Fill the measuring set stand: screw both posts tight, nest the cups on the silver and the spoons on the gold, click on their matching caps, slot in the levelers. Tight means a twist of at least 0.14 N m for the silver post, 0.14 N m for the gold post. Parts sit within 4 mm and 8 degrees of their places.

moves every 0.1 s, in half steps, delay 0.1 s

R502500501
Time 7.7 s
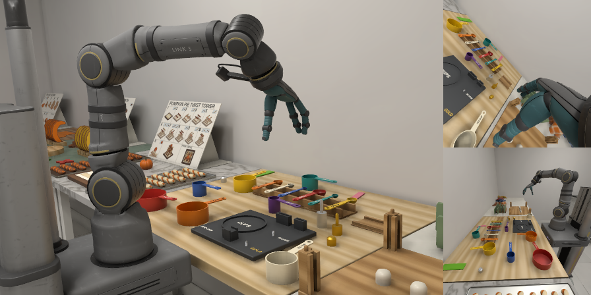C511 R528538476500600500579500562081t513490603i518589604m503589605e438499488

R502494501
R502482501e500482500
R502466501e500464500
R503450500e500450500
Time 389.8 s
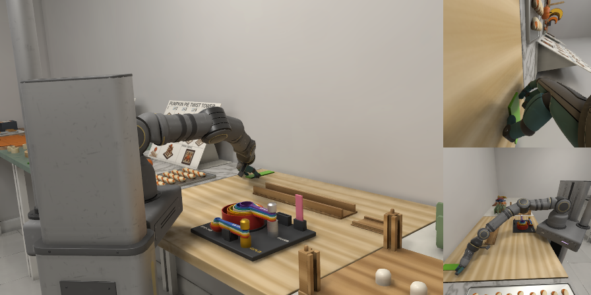C511 R520611670554575539441500581023t512515591i513565591m505537562e489545563

Rt501497500i501495500
Ri501495500
hold
R498498499i500495500
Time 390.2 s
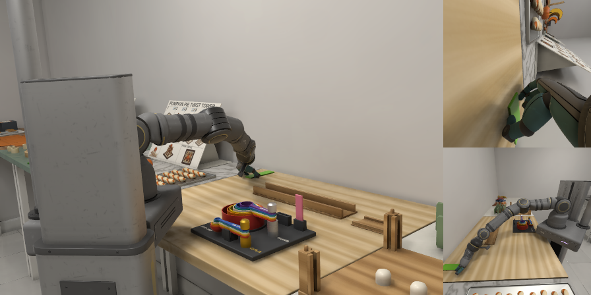C511 R520611670553575539441500581022t513514591i514560591m505537562e489545563

R501492498
R501482498t500501500i500500501
R500474500t500506499i500498499m500500499
R500468500t501510498i501493497m500500497
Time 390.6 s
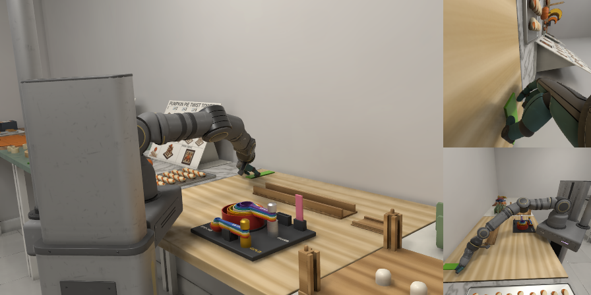C511 R520609670553575539441500581020t513514591i514558592m505537562e490542563

R500468500t501512497i502489495
R500478500t500502501i500497501m500500501
R500488500t501501502i500498503
Rt501500502i500499503
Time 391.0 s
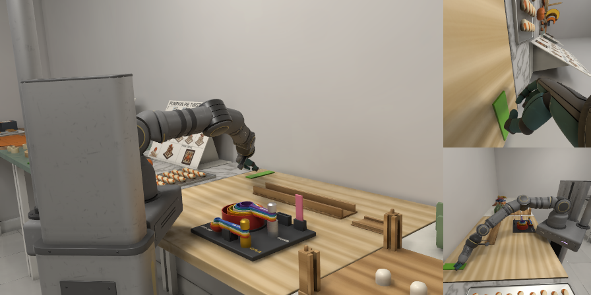C511 R520604670553575539441500581009t514522590i515551591m505536561e490539563

Rt501503500i501496501
Rt500505500i500495500
Rt500505500i500495500
Rt500504500i501495500
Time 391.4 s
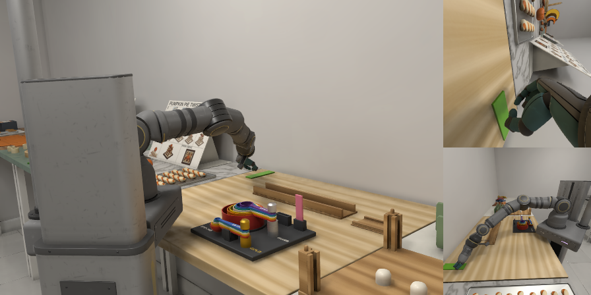C511 R520604670553575539441500581002t515526591i515546592m505536562e490539563

Rt500503499i501496499
Rt500504499
Rt500504500 B502494500
Rt500504500 B506482500
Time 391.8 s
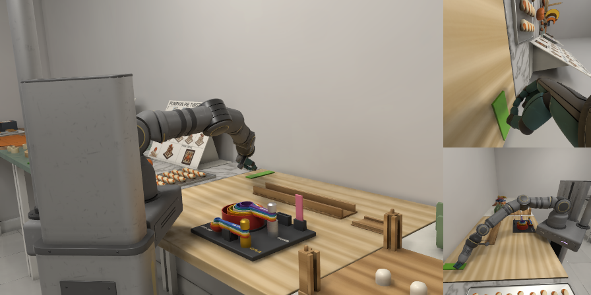C511 R521604670554575539441500581000t515531590i516543591m505536562e491539563

Rt500504500 B509472500
Rt500504500 B510470500
Rt500503500 B507479500
Rt500504498i500495498m500500499
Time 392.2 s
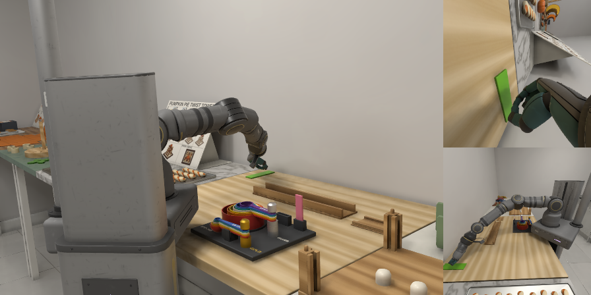C511 R533605672553575539441500581000t515534591i516543592m505537562e502539565

Rt501508495i501491495m500500497
Rt502510493i503489493
Ri502490493m500500497
Rt502510493m500500497
